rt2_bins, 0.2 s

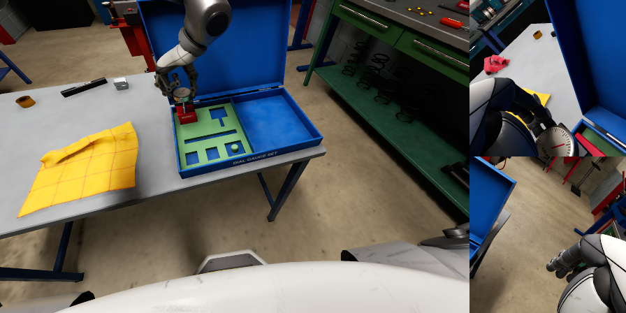R 467 -487 1218, 0 0 -100, 100 0 0, 104, tips 9 -10 133, 25 112 135, 7 113 135, -11 113 131. L 614 84 951, 1 1 -100, -18 -98 -1, 48, tips 13 -17 134, 26 -82 136, 7 -81 135, -11 -46 60. Base. Head -8 54. Camera 127 -12 1270, 58 -8 -81, -14 -99 0

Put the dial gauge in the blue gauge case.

0 128 128 128 128 128 128 0 128 128 128 128 128 128 128 128 128 128 128 128 137 93 119 127 127 134 172 128 128 128 128 128 128 128 128 128 128 128 128 128 128 128 128 128
